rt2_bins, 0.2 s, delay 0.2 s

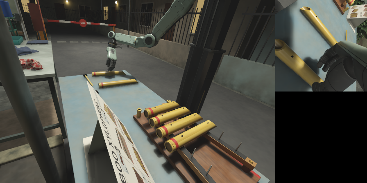R 570 -271 78, 31 -14 -94, -13 97 -19, 41, tips 19 26 148, 30 87 150, 8 87 150, -13 49 79. Base. Camera 618 862 463, -24 -85 -48, -97 23 9

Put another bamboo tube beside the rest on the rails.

0 128 129 119 128 128 128 157 128 127 128 128 130 128 128 130 128 128 128 128 128 128 128
